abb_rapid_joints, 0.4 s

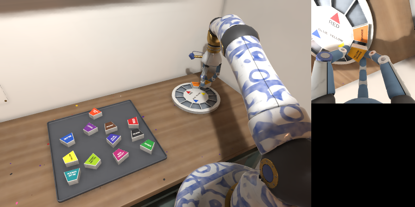R joints 21 69 -21 40 21 73 30, 629 -302 859, 0 -1 -100, 42 -91 0, 29, tips 0 -44 148, 10 5 149, -10 5 149. Torso joints 524. Base. Camera -7 309 1385, 69 -36 -63, -45 -89 3
MoveAbsJ [20.7,69.4,-21.5,40.1,20.5,73.1,30.0], vmax, fine, tool0;
g_MoveTo 28.6;
Set_thumb [0.0,-43.9,147.9];
Set_index [10.3,5.3,148.7];
Set_middle [-10.1,5.2,148.7];
Set_torso [524.5];
Set_base [0.0,0.0,0.0];

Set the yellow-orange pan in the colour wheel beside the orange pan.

MoveAbsJ [20.6,70.7,-21.2,40.1,20.6,71.8,30.2], vmax, fine, tool0;
g_MoveTo 14.0;
Set_thumb [0.0,-33.1,146.1];
Set_index [6.5,-2.3,145.7];
Set_middle [-6.4,-2.5,145.7];
Set_base [0.0,0.1,0.0];
